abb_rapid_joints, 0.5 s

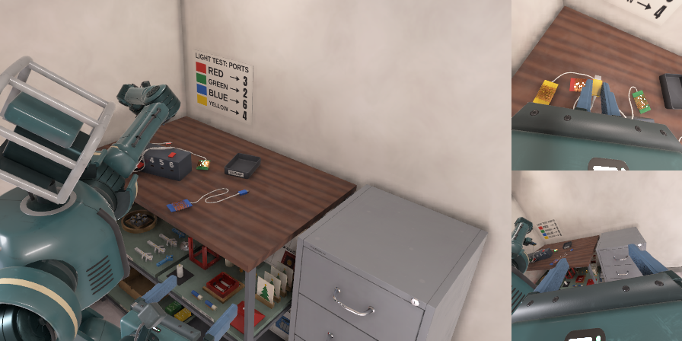R joints 24 33 31 138 -77 83 -5, 345 -203 304, 49 87 -7, 87 -49 -2, 110. L joints 135 55 76 74 106 64 -86, 68 861 154, 35 61 -71, 86 -51 -1, 17. Torso joints 258. Base. Camera 423 -734 842, 1 87 -49, 100 0 3
T_ROB_R: MoveAbsJ [24.2,32.9,30.6,138.0,-76.7,82.6,-5.3], vmax, fine, tool0;
T_ROB_R: g_MoveTo 110.0;
T_ROB_L: MoveAbsJ [134.6,55.0,76.0,74.2,106.1,64.1,-86.1], vmax, fine, tool0;
T_ROB_L: g_MoveTo 16.6;
Set_torso [258.2];
Set_base [0.0,0.0,0.0];

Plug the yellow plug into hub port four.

T_ROB_L: MoveAbsJ [133.7,41.7,75.2,101.4,109.5,67.2,-97.4], vmax, fine, tool0;
T_ROB_L: g_MoveTo 0.0;
Set_base [0.0,-0.2,0.0];
